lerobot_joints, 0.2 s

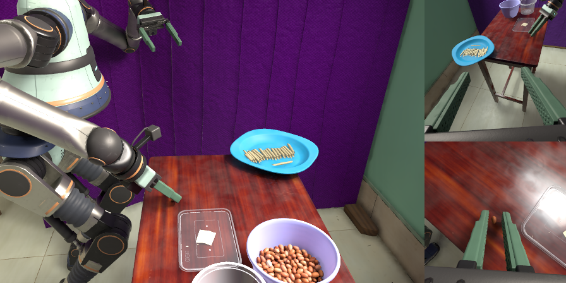R joints 58 106 -92 110 -52 27 -61, 355 -445 23, 53 34 -77, 53 -85 0, 20. L joints 42 44 -27 142 -106 68 5, 360 35 254, 38 -81 -45, -92 -38 -9, 80. Torso joints 259. Camera 351 -1101 516, 13 87 -48, 99 -13 2
{"right_j1.pos": 58.5, "right_j2.pos": 106.4, "right_j3.pos": -92.2, "right_j4.pos": 110.0, "right_j5.pos": -51.5, "right_j6.pos": 26.7, "right_j7.pos": -60.6, "right_grip.pos": 25, "left_j1.pos": 41.8, "left_j2.pos": 43.9, "left_j3.pos": -27.3, "left_j4.pos": 142.2, "left_j5.pos": -106.4, "left_j6.pos": 67.9, "left_j7.pos": 4.9, "left_grip.pos": 100, "t1.pos": 258.9}

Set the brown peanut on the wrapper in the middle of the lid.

{"right_j1.pos": 58.7, "right_j2.pos": 105.6, "right_j3.pos": -93.0, "right_j4.pos": 109.3, "right_j5.pos": -51.0, "right_j6.pos": 26.6, "right_j7.pos": -61.7, "right_grip.pos": 25, "left_j1.pos": 41.8, "left_j2.pos": 43.9, "left_j3.pos": -27.2, "left_j4.pos": 142.2, "left_j5.pos": -106.4, "left_j6.pos": 67.8, "left_j7.pos": 4.9, "left_grip.pos": 100, "t1.pos": 258.9}
